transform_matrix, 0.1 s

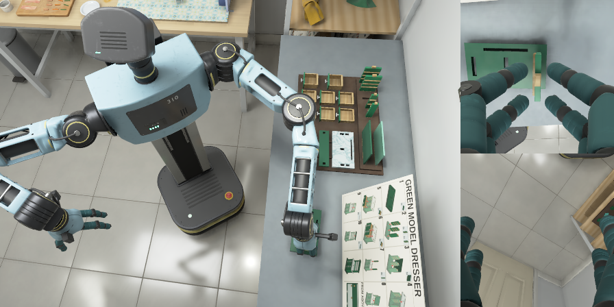R 315 -355 338, 0 0 -100, 0 100 0, 112, tips 19 -66 131, 19 66 131, -19 66 131, -19 -66 131. L 620 226 165, 15 22 -96, 78 -63 -2, 17, tips 19 17 131, 19 -16 131, -19 -16 131, -19 16 131. Base. Camera 711 -11 1261, -40 13 -91, 45 89 -7
right matrix: -1.000 -0.001 -0.002 0.315 -0.001 1.000 0.002 -0.355 0.002 0.002 -1.000 0.338; gripper: 0.112; thumb: 0.019 -0.066 0.131; index: 0.019 0.066 0.131; middle: -0.019 0.066 0.131; ring: -0.019 -0.066 0.131
left matrix: 0.607 0.780 0.150 0.620 0.749 -0.625 0.218 0.226 0.263 -0.020 -0.964 0.165; gripper: 0.017; thumb: 0.019 0.017 0.131; index: 0.019 -0.016 0.131; middle: -0.019 -0.016 0.131; ring: -0.019 0.016 0.131
base: 0.000 0.000 0.000

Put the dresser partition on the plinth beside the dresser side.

right matrix: -1.000 -0.001 -0.001 0.315 -0.001 1.000 0.001 -0.356 0.001 0.001 -1.000 0.338
left matrix: 0.607 0.780 0.149 0.612 0.749 -0.625 0.218 0.236 0.263 -0.020 -0.964 0.166; thumb: 0.019 0.016 0.131; ring: -0.019 0.015 0.131
